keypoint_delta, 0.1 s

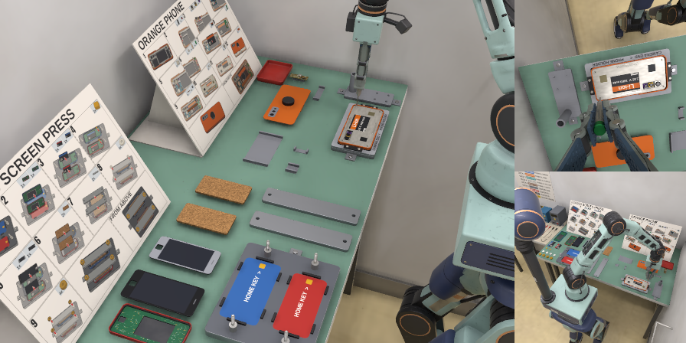R 268 831 1339, -1 100 1, -25 0 -97, 11. Base. Camera 933, 1 64 76, 100 -2 0

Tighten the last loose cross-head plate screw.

R500502499497500490503500512
